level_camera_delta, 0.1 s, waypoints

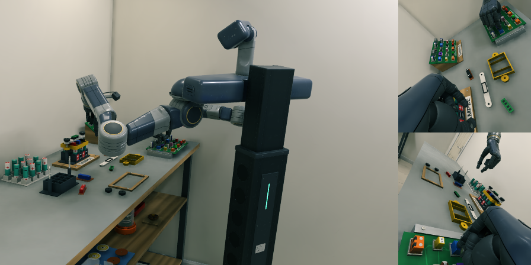R -139 598 1957, -19 93 -33, -62 -37 -69, 0, tips 21 44 80, 17 47 124, 6 44 75, -10 40 66, -22 38 60. L -368 481 1667, 0 100 0, -2 0 -100, 11, tips 15 -28 124, 15 -65 125, 6 -43 74, -10 -40 66, -21 -39 59. Base. Camera 650, 2 26 97, 100 -9 0

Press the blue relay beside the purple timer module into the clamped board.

R501518501501500499500t500500500i500500500m500500500r499500500l500500500 L498502502500501500501t500500500i501500500m500500500r500500500l500500500 B500500500
